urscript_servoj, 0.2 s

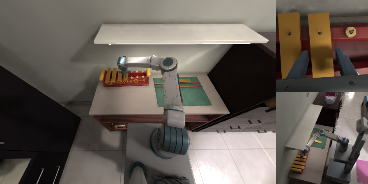R joints 10 77 73 84 81 -66 74, 678 280 115, 41 2 -91, 6 -100 0, 49. Torso joints 535. Base. Camera -5 151 775, 57 0 -82, 1 -100 0
servoj([0.1805, 1.3394, 1.2672, 1.4679, 1.4132, -1.1590, 1.2993])
rq_move(141)
set_torso([0.535])
set_base([0.000, 0.000, 0.0000])

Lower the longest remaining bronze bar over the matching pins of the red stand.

servoj([0.1853, 1.3243, 1.2839, 1.4725, 1.4268, -1.1753, 1.2924])
rq_move(129)
set_base([0.000, 0.000, -0.0001])
